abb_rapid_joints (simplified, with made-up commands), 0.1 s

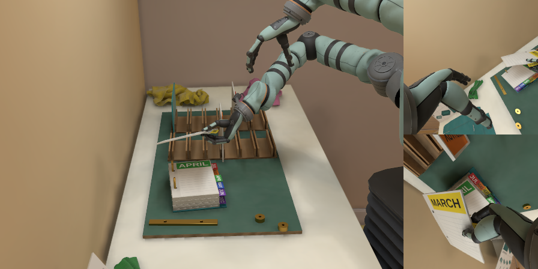R joints 62 89 -68 115 39 -31 -80, 592 -330 177, 100 2 6, 5 37 -93, 0, tips 13 33 104, 20 43 105, 6 44 105. L joints 146 27 -92 68 -106 99 -139, 484 -98 444, 0 0 -100, -100 0 0, 81, tips 13 10 103, 18 -89 104, 3 -90 105. Torso joints 230. Base. Camera 875 928 800, -19 -88 -44, -97 23 -3
T_ROB_R: MoveAbsJ [61.9,88.7,-67.6,115.1,39.2,-30.8,-79.9], v10, fine, tool0;
T_ROB_R: g_MoveTo 0.0;
T_ROB_R: Set_thumb [12.8,33.0,103.7];
T_ROB_R: Set_index [20.3,43.0,105.3];
T_ROB_R: Set_middle [5.7,43.5,104.8];
T_ROB_L: MoveAbsJ [145.7,26.8,-92.0,68.5,-105.5,99.4,-139.4], v10, fine, tool0;
T_ROB_L: g_MoveTo 80.6;
T_ROB_L: Set_thumb [12.7,10.3,103.3];
T_ROB_L: Set_index [17.8,-89.0,104.3];
T_ROB_L: Set_middle [3.4,-89.5,105.3];
Set_torso [230.3];
Set_base [0.0,0.0,0.0];

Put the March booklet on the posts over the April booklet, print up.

T_ROB_R: MoveAbsJ [66.9,88.0,-74.3,113.6,44.5,-27.5,-93.9], v300, fine, tool0;
T_ROB_R: Set_thumb [18.6,67.8,80.7];
T_ROB_R: Set_index [14.1,23.4,94.5];
T_ROB_R: Set_middle [3.3,26.2,93.1];
